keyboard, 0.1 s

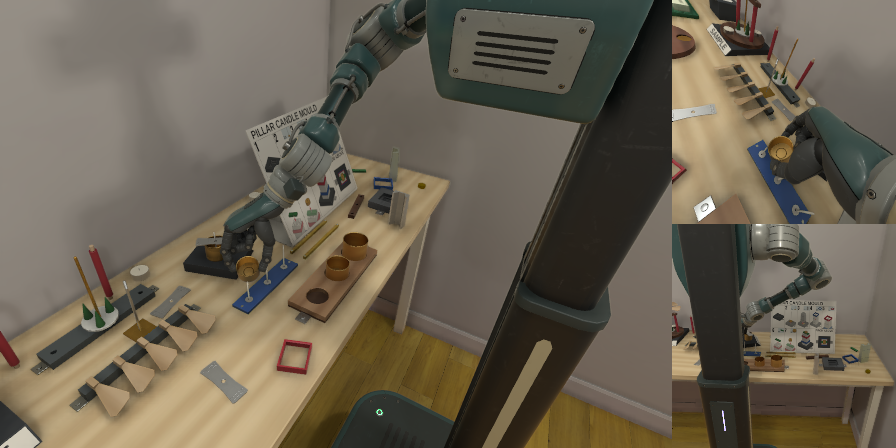R -139 456 541, 1 97 -24, -100 -1 -8, 22, tips 15 22 124, 15 74 125, 6 44 66, -10 42 59, -21 41 54. Base. Camera 530, 3 55 84, 100 -5 0

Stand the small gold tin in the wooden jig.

> f4 s3 x15
